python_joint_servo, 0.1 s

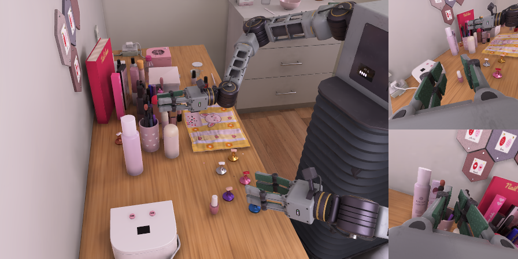R joints 56 57 -79 108 -31 -58 -77, 724 -273 901, 99 -10 1, -10 -100 1, 18. L joints 7 30 -2 112 85 -56 133, 610 179 893, 56 -80 -23, -82 -57 1, 44. Torso joints 231. Camera 970 671 1520, -28 -75 -60, -94 35 1
right.servo_j([0.973, 1.001, -1.371, 1.886, -0.544, -1.008, -1.337])
right.gripper.move(0.018)
left.servo_j([0.123, 0.522, -0.030, 1.948, 1.486, -0.972, 2.318])
left.gripper.move(0.044)
torso.move(0.231)

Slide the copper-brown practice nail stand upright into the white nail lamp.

right.servo_j([0.981, 1.128, -1.367, 1.941, -0.619, -0.820, -1.281])
